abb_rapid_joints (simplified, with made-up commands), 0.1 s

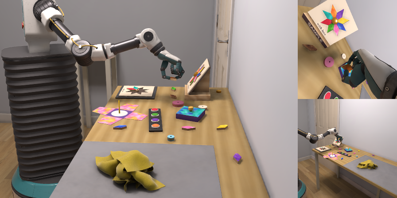R joints 31 52 72 30 -68 -6, 498 -670 123, -8 -32 -94, 97 -24 0, 10, tips 18 29 107, 18 64 108, 7 44 67, -10 41 59, -22 41 54. Torso joints 319. Base. Camera -136 -2037 568, 33 88 -33, 93 -36 -1
MoveAbsJ [30.6,51.7,72.1,29.9,-67.8,-6.0], v10, fine, tool0;
g_MoveTo 10.3;
Set_thumb [17.5,28.7,106.6];
Set_index [17.8,64.2,107.9];
Set_middle [6.6,43.7,66.6];
Set_ring [-9.7,41.4,58.9];
Set_little [-21.6,40.8,53.9];
Set_torso [318.6];
Set_base [0.0,0.0,0.0];

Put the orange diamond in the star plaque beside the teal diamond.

MoveAbsJ [30.8,51.7,71.7,30.0,-67.6,-6.3], v150, fine, tool0;
g_MoveTo 6.8;
Set_thumb [17.4,30.6,105.5];
Set_index [18.5,60.3,106.1];
Set_middle [6.6,43.7,66.7];
Set_ring [-9.9,41.4,58.2];
Set_little [-21.2,40.8,54.2];
Set_base [30.9,49.8,-4.1];
